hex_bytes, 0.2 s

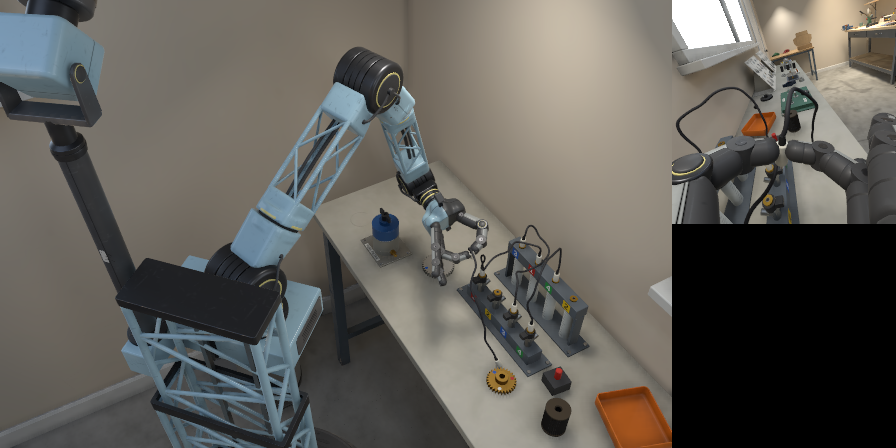R 248 1267 1169, 43 19 -88, -88 31 -36, 5, tips 0 -17 157, 30 103 174, 0 11 160, -30 94 177. Base. Camera 1523, -5 70 72, 100 7 0

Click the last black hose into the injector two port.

800800800800800800FFF800800800800800800800800800800800800800800800
